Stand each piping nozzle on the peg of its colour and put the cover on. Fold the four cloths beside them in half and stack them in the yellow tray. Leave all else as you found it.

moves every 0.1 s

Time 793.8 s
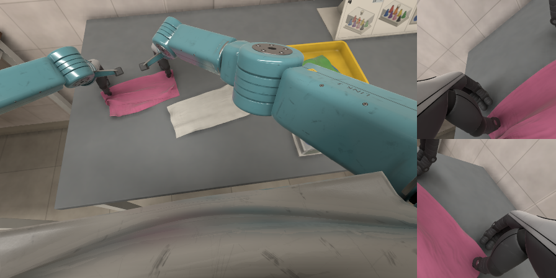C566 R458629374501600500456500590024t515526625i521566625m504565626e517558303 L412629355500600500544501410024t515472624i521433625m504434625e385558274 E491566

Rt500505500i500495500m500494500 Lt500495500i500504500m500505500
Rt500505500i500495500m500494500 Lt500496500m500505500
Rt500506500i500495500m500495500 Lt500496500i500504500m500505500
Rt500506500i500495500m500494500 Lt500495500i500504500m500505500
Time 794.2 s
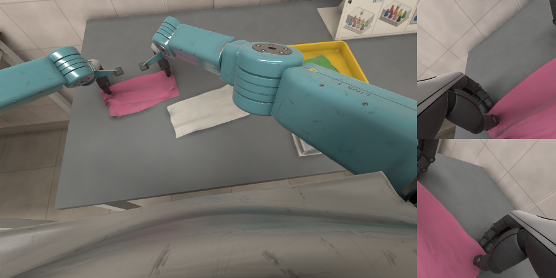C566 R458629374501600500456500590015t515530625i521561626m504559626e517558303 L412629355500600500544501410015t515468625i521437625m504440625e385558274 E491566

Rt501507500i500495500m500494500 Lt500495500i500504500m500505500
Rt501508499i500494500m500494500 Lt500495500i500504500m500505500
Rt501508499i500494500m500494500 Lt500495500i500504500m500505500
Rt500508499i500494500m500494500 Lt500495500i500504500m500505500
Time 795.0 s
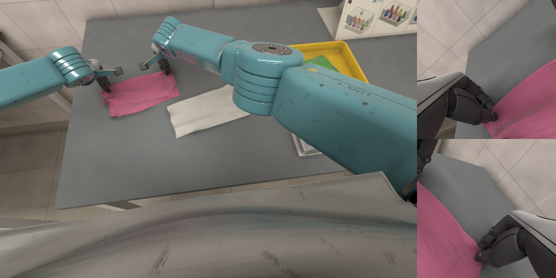C566 R458629374501600500456500590000t515537625i522551626m504550627e517558303 L412629355500600501544501410000t515462626i521445626m504448627e385558274 E491566

Rt503532485i497480490m501488493 Lt500497498i500507499m500503498
Rt504534484i498478489m501488493 Li500507498
Rm500488493 Lt500494498i500505499m500503499
Rt502533484 Lt501481494i499509496m500506497
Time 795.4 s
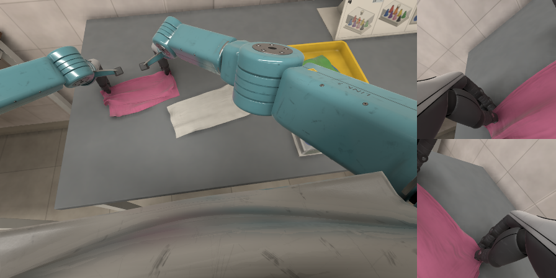C566 R458629374501600500456500590000t517538625i521551625m506548626e517558303 L412629355499600501544501410000t515464626i521448626m504450626e385558274 E491566

Lt503470488i498516492m501510495
Lt504462482i498521489m501513493
hold
Lt504464483
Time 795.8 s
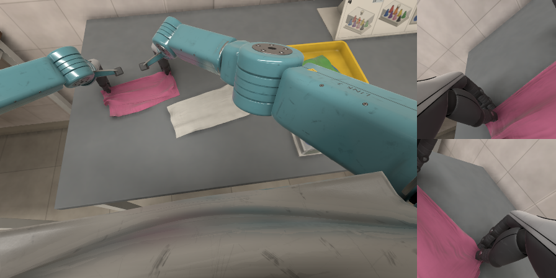C566 R458629374501600500456500590000t515539625i521551625m504547625e517558303 L412629355499600500544501410000t515461625i521448626m508449626e385558274 E491566

hold
hold
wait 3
R500498500 L500498499
R501495499 L501495499
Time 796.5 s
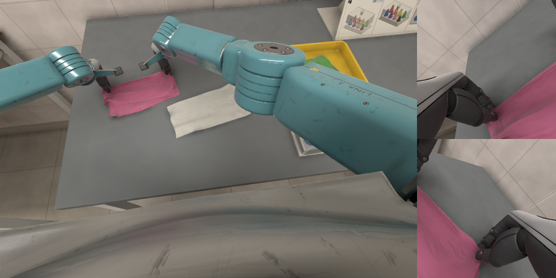C566 R458629374501600500456500590000t515539625i521551625m504547625e518558303 L412629354499600500544501410000t516461626i521448626m508449627e384557274 E491566

R501491498501500501500 L501492498501500501500
R502489498 L501489497e495493499
R502489497501500501500 L501488497501500501500e495492499
R501489497501500501500 L502488497501500500500
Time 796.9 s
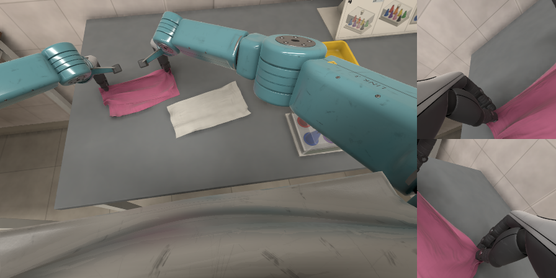C566 R459624373499600502456498590000t515539625i521551625m504547625e526559307 L412624353498600502544503410000t515462626i520449625m508450626e383555273 E491566

R501488497501500501500e514494508 L502488497502500500500
R502488497502500500500 L501489496
R502489497501500500500 L501490497501500501500m497512493
R501491498 L501491498
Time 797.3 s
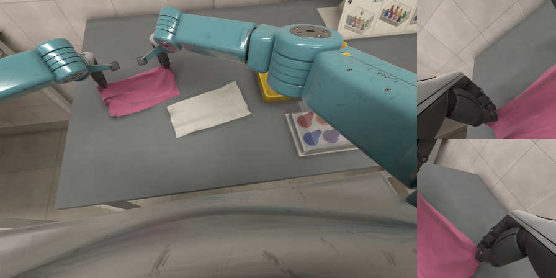C566 R459620372499600504456496590000t515539625i521550625m504547625e532557310 L413620352498600504544505410000t515462626i520448625m506450626e381553272 E491566

R501493499501500501500 L501493499
R500496499 L501495499501500500500
R500498499
R500499500
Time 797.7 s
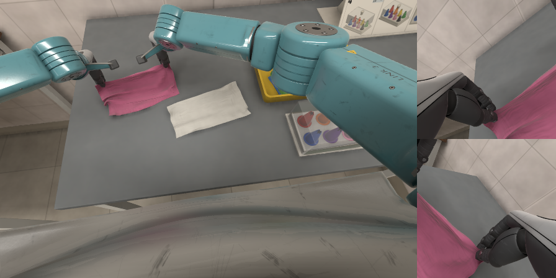C566 R459618371498600505456495590000t515539625i521550625m504547625e534557311 L413618352497600505544506411000t515462626i520448626m504451625e380553271 E491566

hold
hold
hold
R501495497 L501495497
R503490495501500500500 L502490494501500501500
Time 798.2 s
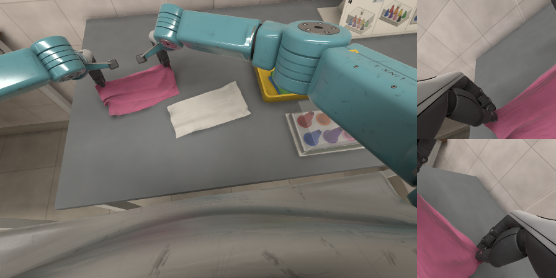C566 R460616371498600505456495590000t515539625i521550625m504547625e534556311 L413616351497600505544506411000t515462626i520448626m504451625e380552271 E491566

R505484492502500501500 L504484492502500501500
R506481489502500501500 L505481490502500501500
R506479489503500501500 L505479489502500501500
R505478489503500501500 L505479489502500502500
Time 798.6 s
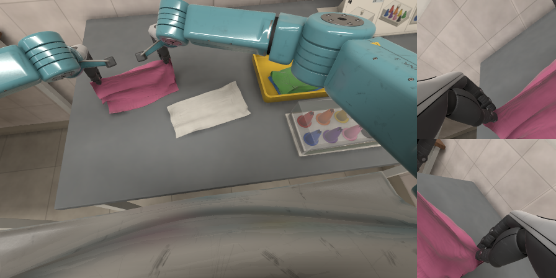C566 R462608367496600509456490589000t515539625i521550625m504547625e542555314 L416608347496600509544510411000t515462626i520448626m504451625e377550269 E491566

R505477490502500501500 L505479490503500502500e495490498
R505477490502500501500 L505479491503500501500
R504478491502500502500e513490504 L504479492502500501500
R504478492503499502500 L503478492502500501500
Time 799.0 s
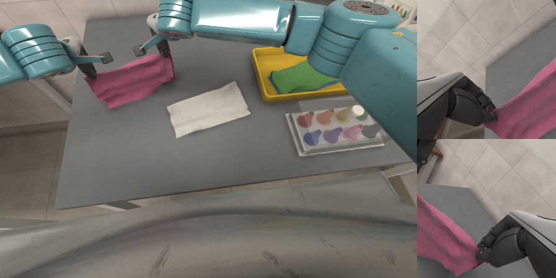C566 R464598363494599513456486589000t515539625i521550625m504547625e548552316 L417599343494599513544514411000t515462626i520448626m504451625e375546268 E491566

R504477492503499501500 L504477492503500502500
R506477493503500501500 L505478493503500502500
R509479494502500501500 L508479495502500501500
R514483495502500501500 L512481496502500501500
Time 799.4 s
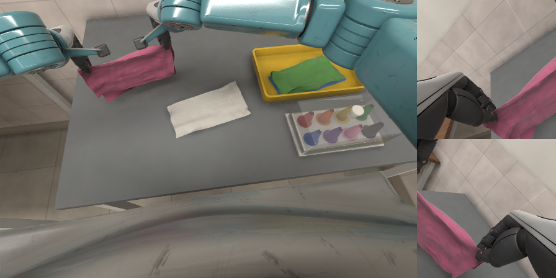C566 R467589360492598517456481588000t515539625i521550625m504547625e554548317 L420590341492598517544519412000t515462626i520448626m504451625e375544268 E491566

R519487497501501501500 L517485498502501501500
R523492499501503500500 L521491500501502501500
R524496500500503500500e521495500 L522495501500502501500
R525499501500502500500 L523498502500502500500e513499516
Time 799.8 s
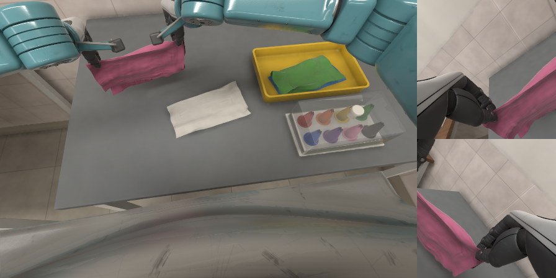C566 R476586359492598518459480589000t515539625i521550625m504547625e562546317 L429586340491598519541521411000t515462626i520448626m504451625e378543273 E491566

R525499501500502500500 L523499503500502500500
R525499500 L523498503500502500500
R525499500499502499500 L524499502499502500500
R525499500499502499500 L524499502499502500500
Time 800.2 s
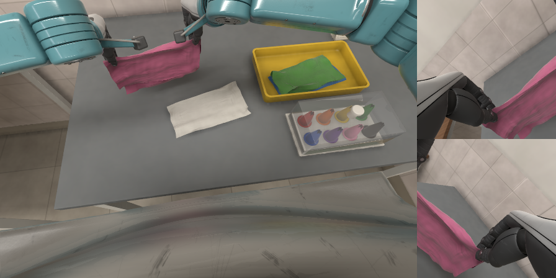C566 R487585359493598518462480590000t516539625i521550625m504547625e572546315 L439585342492598518539520410000t515462626i520448626m504451625e385544279 E491566

R525498501500502500500 L524499502500502500500
R525498501500502500500 L523499502500502500500
R525499500500502500500 L523498502500502500500e516498513
R525499500500502500500 L523498503500502500500
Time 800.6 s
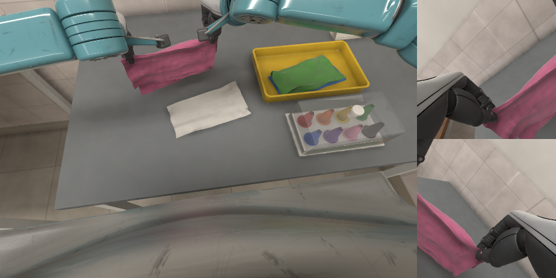C566 R498584359493598518464480591000t516539625i521550625m504547625e581546313 L449584343492598518536520409000t515462626i520448626m504451625e392544285 E491566

R525499501500502500500 L524499503500502500500
R525499501500502499500e520494492 L524499503500503500500
R525499500500502499500 L523498503
R524498500500502500500 L523498502501502500500
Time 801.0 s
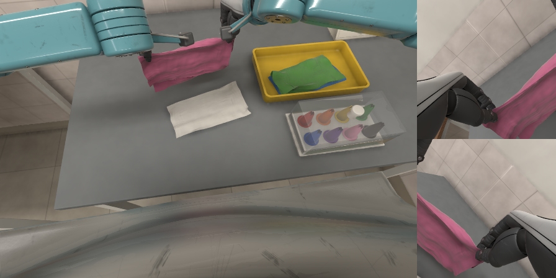C566 R508584360494598519467480592000t516539625i521550625m504547625e590544309 L460584344493598519533520408000t515462626i520448626m504451625e400544290 E491566

R524498500500502500500 L523498502501502500500
R525499501500502500500 L523498503500502500500
R525499501500502500500 L523498503500502500500e520497509
R525499501500502500500 L524498503500502500500e520496508
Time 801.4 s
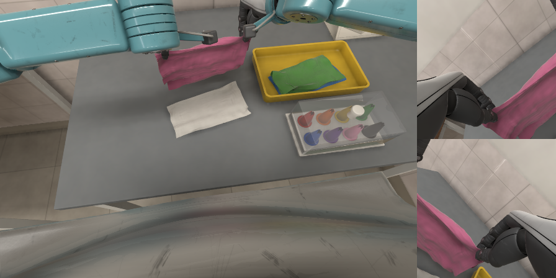C566 R519583360494598519470480593000t516539625i521550625m504547625e598543304 L470583345493598519531520407000t515462626i520448626m504451625e408544294 E491566

R525498500500502500500 L524499503500502500500e520498507
R525498500500502500500 L523499502500503500500e519500506
R525499500500502500500 L523499502e519499506
R524499501500502499500 L523498503500502500500
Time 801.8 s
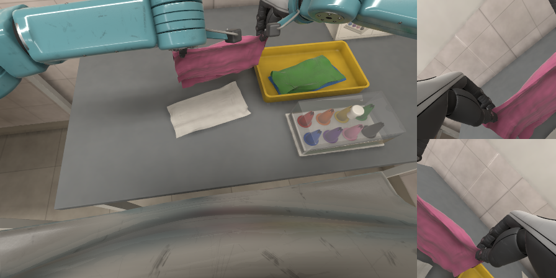C566 R529583360494598519473480594000t516539625i521550625m504547625e606542298 L480583346494598519528520406000t515462626i520448626m504451625e417544297 E491566

R523498501500502499500 L521499503500502500500
R519498500 L518499502500502500500
R515499500499501500500 L513499501
R510500500500501500500 L509499501
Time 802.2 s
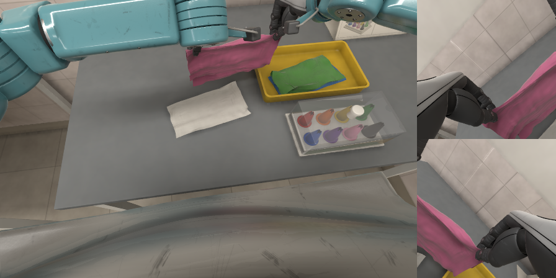C566 R537582360495598519474480595000t516539625i521550625m504547625e610540294 L487582347494598519526520405000t515462626i520448626m504451625e424544299 E491566

R505500500500501500500 L504500501
hold
hold
hold
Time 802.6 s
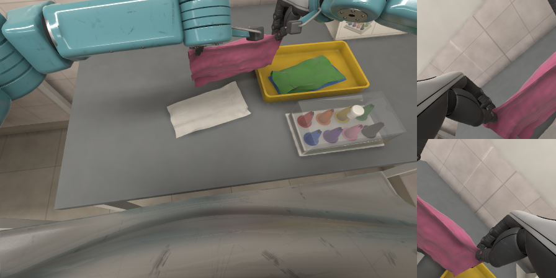C566 R538582360495598519475480595000t516539625i521550625m504547625e611540293 L488582347495598519526520405000t515462626i520448626m504451625e425544299 E491566

hold
hold
hold
hold
hold
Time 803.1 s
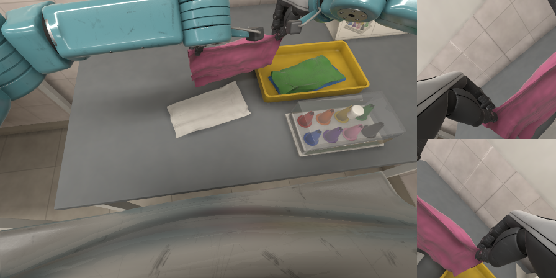C566 R538582360495598519475480595000t516539625i521550625m504547625e611540293 L488582347495598519526520405000t515462626i520448626m504451625e425544299 E491566

hold
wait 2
B500499500
B500493500
B500481500
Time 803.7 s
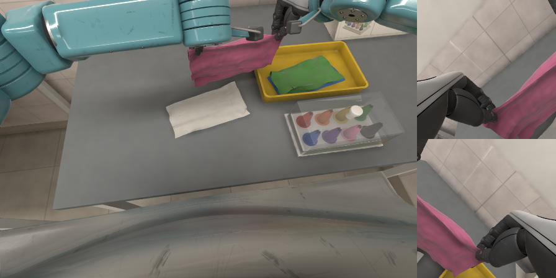C566 R538582360496598519475480595000t516539625i521550625m504547625e611540293 L488582347495598519526520405000t515462626i520448626m504451625e425544299 E491566

B500468500
B500457500
R503500501 B500449500
B500443500
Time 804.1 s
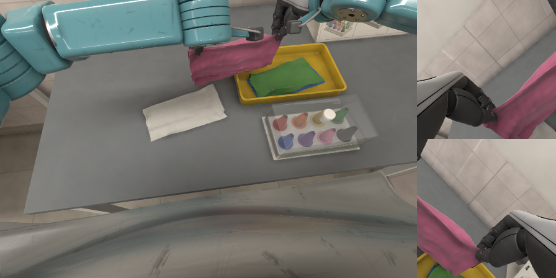C566 R538582360495598519475480595000t516539625i521550625m504547625e608540292 L488582347495598519526520405000t515462626i520448626m504451625e422544298 E491566

B500439500
B500438500
B500440500
R500500500 B500444500
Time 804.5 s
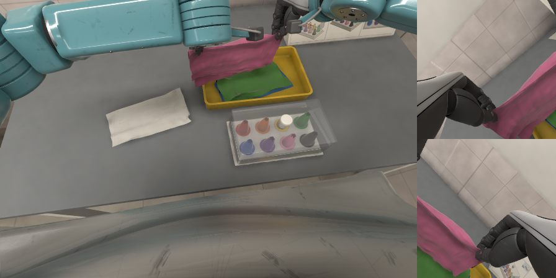C566 R538582360495598519475480595000t516539625i521550625m504547625e611540293 L488582347494598519526520405000t515462626i520448626m504451625e425544299 E491566

B500451500
B500459500
B500470500
B500482500
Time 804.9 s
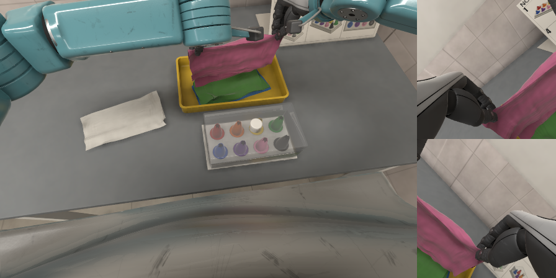C566 R537582360495598519475480595000t516539625i521550625m504547625e609540293 L488582347494598519526520405000t515462626i520448626m504451625e423544298 E491566

hold
hold
hold
hold
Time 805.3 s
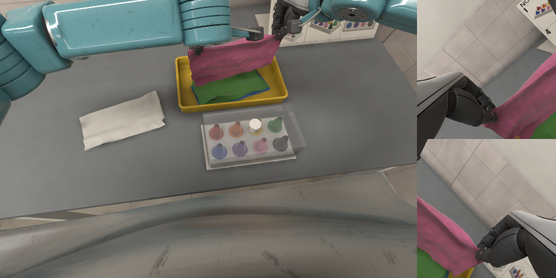C566 R538582360495598519475480595000t516539625i521550625m504547625e612540293 L488582347495598519526520405000t515462626i520448626m504451625e426544299 E491566

hold
hold
hold
R500500500 L500500500
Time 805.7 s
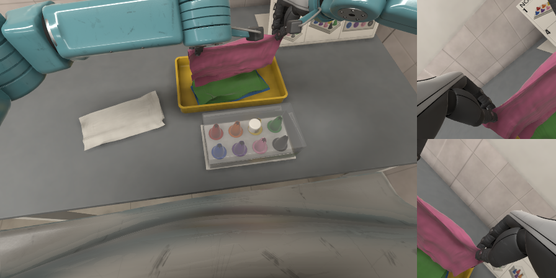C566 R538582360495598519475480595000t516539625i521550625m504547625e611540293 L488582347495598519526520405000t515462626i520448626m504451625e425544299 E491566

hold
hold
hold
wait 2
R501502497500501500500 L500503498499501500500
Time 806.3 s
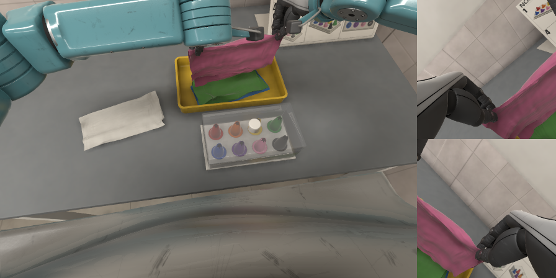C566 R538582360495598519475480595000t516539625i521550625m504547625e611540293 L488582347495598519526520405000t515462626i520448626m504451625e425544299 E491566

R501504494499501500500 L500506496499502500500
R502507491498502500500 L500510494498504499500
R502509489498503499500 L500512493497505499500
R502510488498503499500 L500513493497504499500
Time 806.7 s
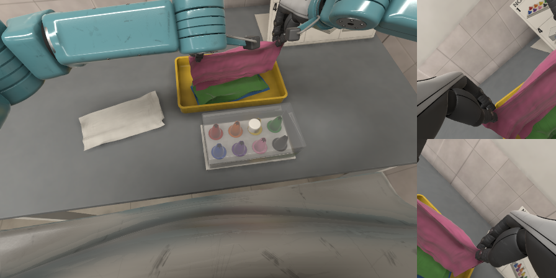C566 R538585356496598517478482596000t516539625i521550625m504547625e612541292 L488586345496599517521517404000t515462626i520448626m504451625e423546298 E491566

R502510488498503500500 L500514493497504500500
R502511489498503500500 L500515495
R502512491498503499500 L500515497498501500500
R501514493498502499500 L500515499498500499500
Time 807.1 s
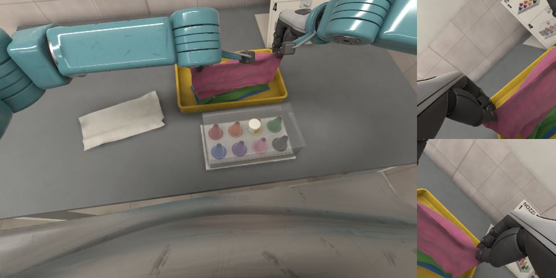C566 R539589352497599515482485597000t516539625i521550625m504547625e612543291 L489591343497599514518514403000t515462626i520448626m504451625e422549297 E491566

R500515495498500500500 L499515501498500499500
R500515498498500500500 L499514504498500500500
R501515501498500499500 L499514507498500500500e501502500
R500515504498500499500 L499513509
